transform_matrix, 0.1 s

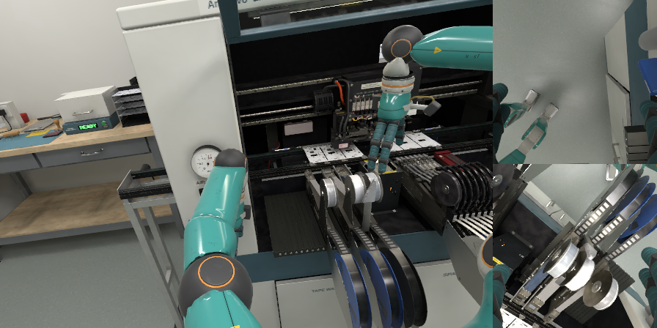R 347 -425 241, 0 0 -100, 0 100 0, 126, tips 0 -75 146, 12 74 147, -12 74 147. L 582 -96 58, 3 15 -99, 55 -83 -11, 126, tips 0 75 145, 12 -74 147, -12 -74 147. Camera 164 206 574, 64 -60 -48, -73 -67 -14
right matrix: -1.000 0.000 0.000 0.347 0.000 1.000 0.000 -0.425 0.000 0.000 -1.000 0.241; gripper: 0.126; thumb: 0.000 -0.075 0.146; index: 0.012 0.074 0.147; middle: -0.012 0.074 0.147
left matrix: 0.837 0.547 0.028 0.582 0.537 -0.829 0.154 -0.096 0.107 -0.114 -0.988 0.058; gripper: 0.126; thumb: 0.000 0.075 0.145; index: 0.012 -0.074 0.147; middle: -0.012 -0.074 0.147

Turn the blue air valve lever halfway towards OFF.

right matrix: -1.000 0.000 0.000 0.347 0.000 1.000 0.000 -0.426 0.000 0.000 -1.000 0.241
left matrix: 0.837 0.547 0.029 0.588 0.537 -0.830 0.153 -0.093 0.108 -0.113 -0.988 0.041
